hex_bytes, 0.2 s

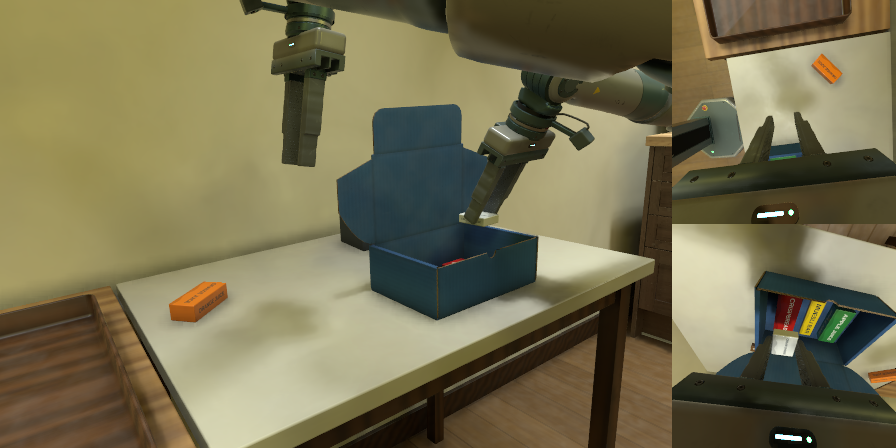R 253 193 817, -28 88 38, -81 0 -59, 43. L -58 62 674, -15 98 -10, -55 0 83, 38. Base. Camera 322, -1 24 97, 100 6 0

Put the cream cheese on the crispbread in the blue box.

80D7FC88A800800800AF6800800800800800800B3E800800800
